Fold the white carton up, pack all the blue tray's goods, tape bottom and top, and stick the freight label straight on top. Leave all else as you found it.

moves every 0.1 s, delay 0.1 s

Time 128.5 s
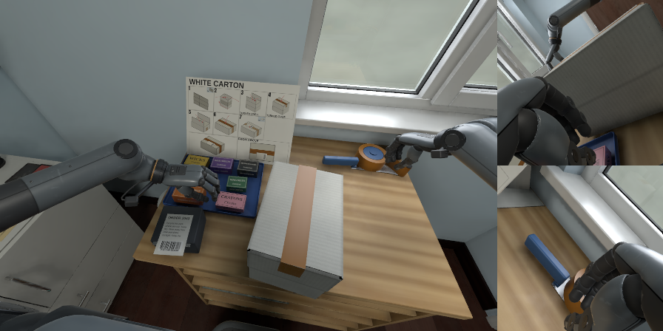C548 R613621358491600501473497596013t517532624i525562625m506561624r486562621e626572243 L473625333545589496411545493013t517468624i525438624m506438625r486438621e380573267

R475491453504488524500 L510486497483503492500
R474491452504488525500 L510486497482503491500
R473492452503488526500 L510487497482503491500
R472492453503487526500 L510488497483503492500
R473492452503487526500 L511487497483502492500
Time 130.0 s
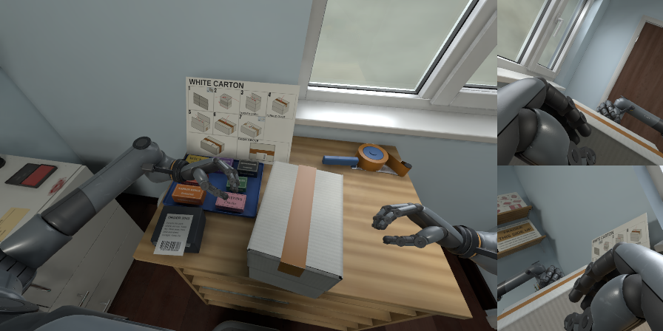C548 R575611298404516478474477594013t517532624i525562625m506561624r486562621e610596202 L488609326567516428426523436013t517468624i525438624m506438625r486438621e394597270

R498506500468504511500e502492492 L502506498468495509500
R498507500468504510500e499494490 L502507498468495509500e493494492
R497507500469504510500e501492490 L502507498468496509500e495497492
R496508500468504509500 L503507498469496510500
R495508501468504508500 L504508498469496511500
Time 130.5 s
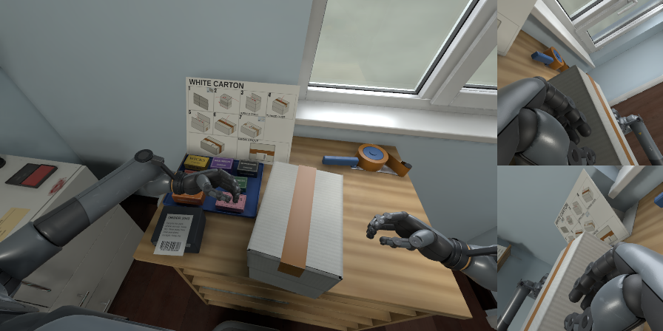C548 R573613299402488483481526595013t517532624i525561625m506561624r486562621e612591198 L489612326572488432432474432013t517468624i525438624m506438625r486438621e390593267

R494509502468504508500e505489495 L506509499469497512500
R494509503468503507500e507488499 L507509499469497513500
R493508503467502506500 L507508499470497513500
R493509503467502506500 L507509499470498513500
R493509504467502506500 L508509498469498513500
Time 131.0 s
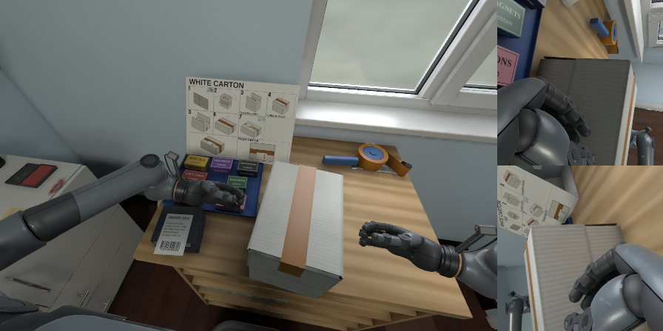C548 R570617301405470503479574564013t517532624i525561625m506561624r486562621e618582199 L493616325581470450447426458013t517468624i525438624m506438625r486438621e386583273

R493509504468502506500 L508509499469498514500
R493508503469502505500e508488510 L507508499471498513500
R494507503472502505500e506492509 L506507499474498512500
R495505502479502504500e506492509 L504505499481499509500
R497502501488501502500e504494506 L503503499489500505500
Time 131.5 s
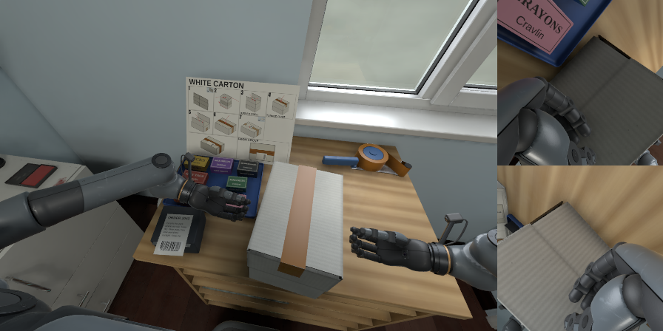C548 R567622303409468525471594516013t517532624i525561625m506561624r486562621e623575204 L497620325590468470468405503013t517468624i525438624m506438625r486438621e387577280

R499501500495500500500 L501501499495500502500
R500500500
R500500500500500500500
hold
hold
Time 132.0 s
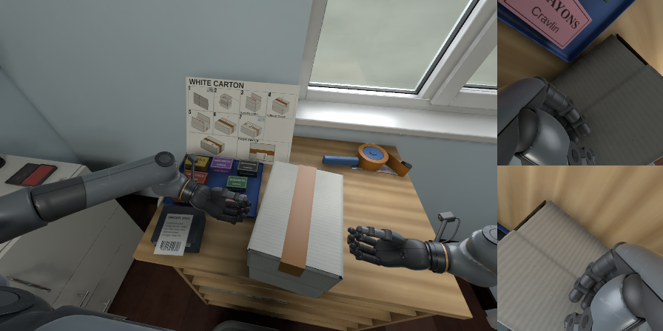C548 R566622303409469527470595509013t517532624i525561625m506561624r486562621e623574205 L498621325591469472470405509013t517468624i525438624m506438625r486438621e387577280

hold
L501500501
L502500501
hold
hold
R498500500 L502500499
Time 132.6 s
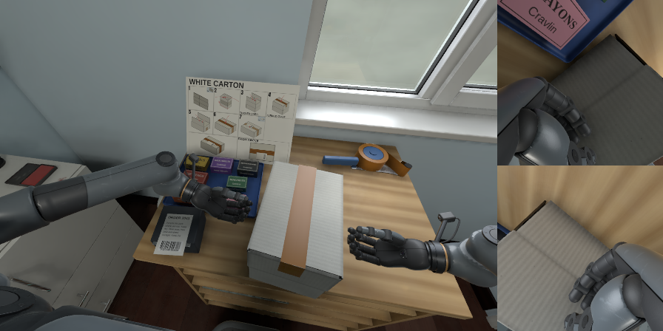C548 R566622303409469527470595509013t517532624i525561625m506561624r486562621e623574205 L498621326591469472470405509013t517468624i525438624m506438625r486438621e387577280

R494500501 L505501498
R490501503 L509501497
R488502504 L512502496
R488501503 L512502496
R490500502 L510501497
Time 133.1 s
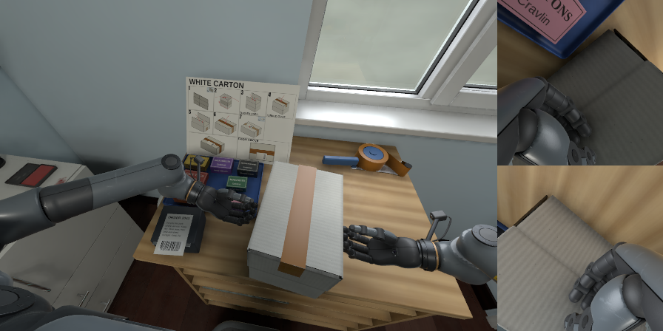C548 R561623305409469527470595509013t517532624i525561625m506561624r486562621e623576206 L503621324591469472470405509013t517468624i525438624m506438625r486438621e389579282

R492500502 L507500497
R494500502 L506500497
R496500501 L504500498
R497500500 L503499499
Ri500502501 L503499499
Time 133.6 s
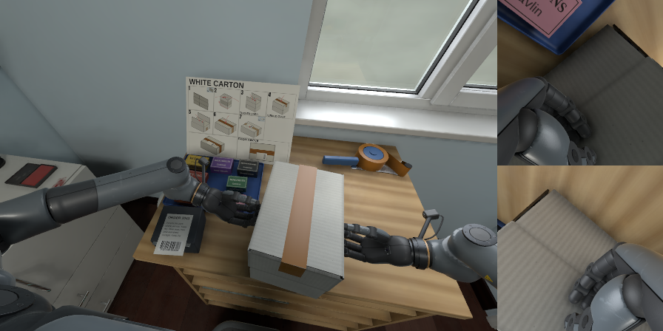C548 R559623306409469528471595509012t517532624i525559624m506561624r486562621e623576207 L505622323591469473470405509012t517468624i525440624m506439625r486438621e390580282

Ri500503501 Li500498501m500499500
Ri500504501
Ri500505501m500501501 Li500497502
Li500496502m500498501
R497499500i500506502 Li500495502
Rm500502501
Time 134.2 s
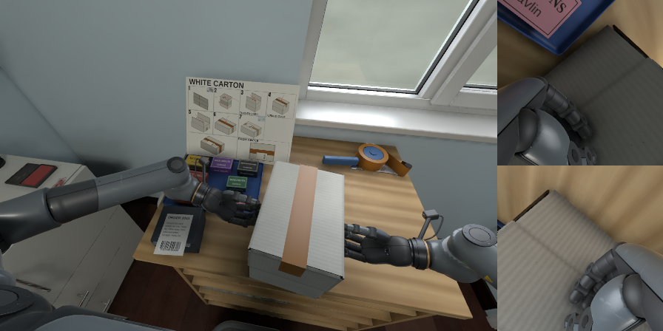C548 R559623306409469528471595509012t517532624i525559624m506561624r486562621e623576207 L505622324591469473471405509011t517468624i525441624m506439625r486438621e390580283

R496497501i501506502 L503497498i501494501
R496493501i501507502 L504493497i501493501m500498500
R496482500 L504483497
R495473499 L504473498i501492502e495484503
R495470499503499500500i501508502 L504470498503501498500i501492502m500498501
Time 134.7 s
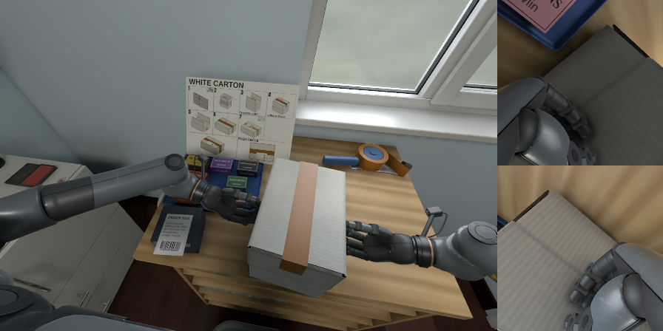C548 R559617306409470528471595509012t517532624i525560624m506561625r486562621e624572206 L505616323591470473471405509011t517468624i525441624m506439624r486438621e388576283

R496472500507499500500e498498491 L505472498507501496500
R498477500513499499500i501509502e492512486 L506477499511501493500i501491503
R499481500518499499500 L507481499515502491500i501491503m500498502
R499484500521499498500i501509502 L507484499518502490500i501490503
R499486500522499498500i501510502 L507486499520502489500i501490502
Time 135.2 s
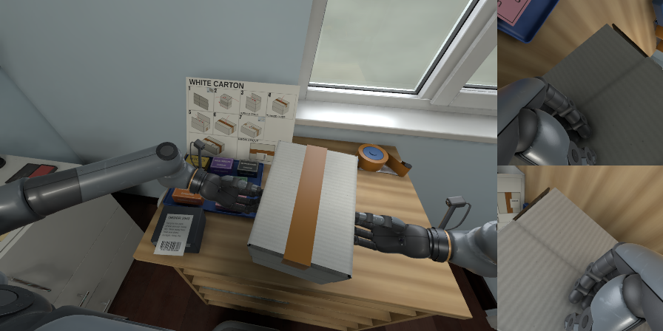C548 R560606306407467518475590537012t517532624i525560624m506561625r486562621e621576200 L507604324586467462459410484013t517468624i525440625m506438625r486438621e387575281

R498487500523499497500 L507487500521502489500
R498490501523499497500 L507489500520502489500i501490502
R499493501523499496500i501510503 L507493500521502489500
R499496501523499496500 L508496500521503490500
R499497501523498495500 L508498499521503490500i501490502
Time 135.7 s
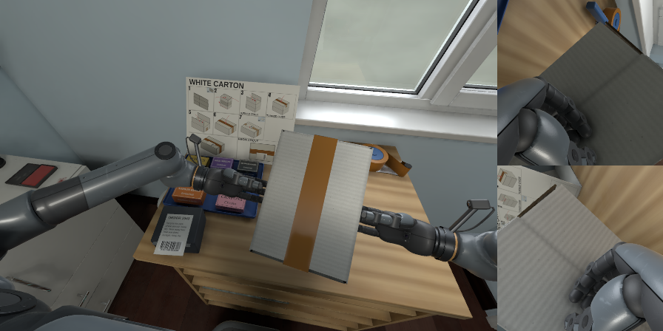C548 R562602306405469505480571567013t517532624i525560624m506562625r486562621e614587196 L508601325579470447444429457013t517468624i525439625m506438625r486438621e389584279

R499498501523498495500i501511502m500502500e489519502 L508498499521503490500
R499499501523498495500 L507499499521503490500m500499500
R499500500523498495500 L507499500521503491500e511517500
R499500501523499494500i501511503 L507499500521502491500
R500499501522499493500i501511503 L507499500521502491500i501489502
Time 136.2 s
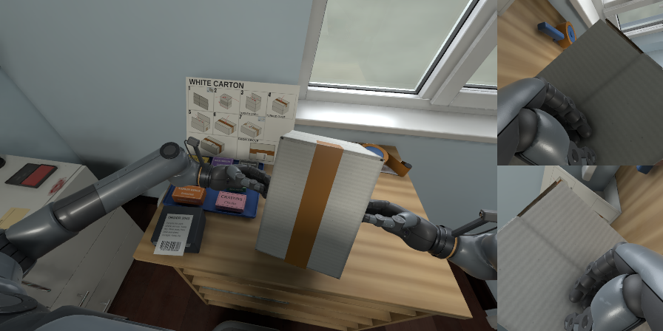C548 R563603306402481492484539591013t517532624i525561624m506562624r486562621e607597197 L510601326573481434433460438013t517468624i525439624m506438625r486438621e395594277

R500499501522499493500m500501501 L507500499522503491500
R499500501522498493500m500500501 L508500499522503492500
R499500501522498493500i501511502m500499500 L508500500521503492500
R499500502522498493500 L507500500522503492500
R500500502522498492500i501512502e494511511 L507500500522504492500
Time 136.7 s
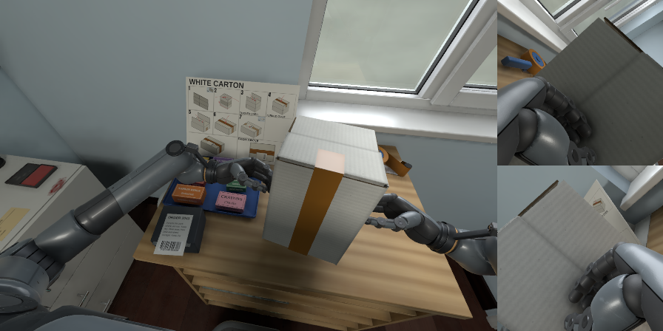C548 R565604306401499485485503599013t517532624i525561625m506562625r486562621e601605201 L512602327568499427427497432013t517468624i525439624m506438624r486438621e403602277

R500500502522497492500 L507500500522505492500m500499501
R500501502521496492500 L507501500522505492500e516507508
R500502502521496491500 L507502501522505493500i501489503
R499503501521497491500 L508503500522505493500
R499503501521496491500 L507503500522505493500i501489503
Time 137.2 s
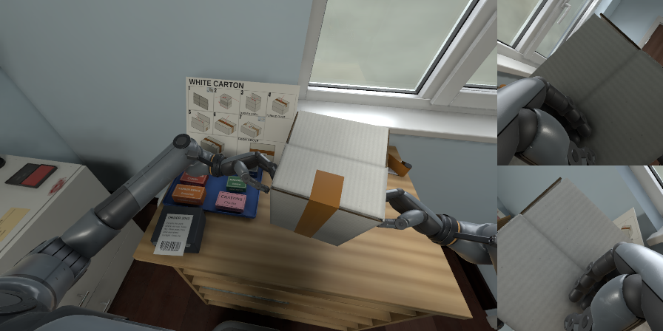C548 R567606307403521485478467592013t517532624i525562625m506561624r486562621e599610207 L514604329564521426424533444012t517468624i525439625m506439625r486438621e411606281

R500505502521496490500 L507505500522505494500
R500507502520496489500 L507507500522506495500i501488502
R499508502520495488500 L508508501522506496500
R499509502520495488500m500502501 L507509501523505496500
R500511502519496488500 L507510500523505496500m500497501
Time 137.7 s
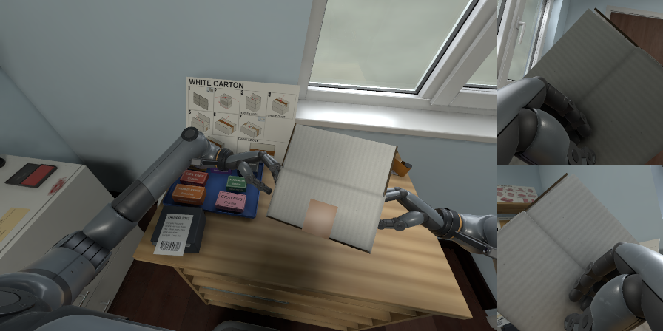C548 R569610308411545491463442573012t517532624i525562625m506559623r486562621e597612213 L515609331560545434424558470012t517468624i525438625m506440624r486438621e418608285

R500512502519496487500m500504502 L507512500522505497500
R499515502519496487500e501501505 L507515500523505497500m500496501e507499507
R499518502519497486500m500506503 L507518499523505497500
R499520502518497486500i501509502 L507521499523505498500i501491502m500495501
R499522501517497486500m500507502 L507523499523504498500
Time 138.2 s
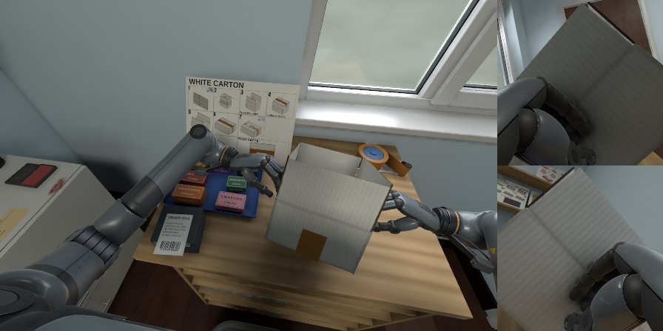C548 R572621310426567508443432546013t517532624i525564625m506558624r486562621e597613215 L517619333559568455427568506013t517468624i525436625m506441623r486438621e421608287

R499525501516498487500i501508501m500508502 L507525499521503498500m500494502
R498527501514498488500i501507501 L506527498518503499500i501492501m500493503
R497528501512499491500i501506501m500509503 L505528498515502499500i501493501m500492503
R498529501510500493500m500510503 L505529498512501499500i501494501m500491503
R498526501506500495500i500505501m500511503 L505525497508501499500
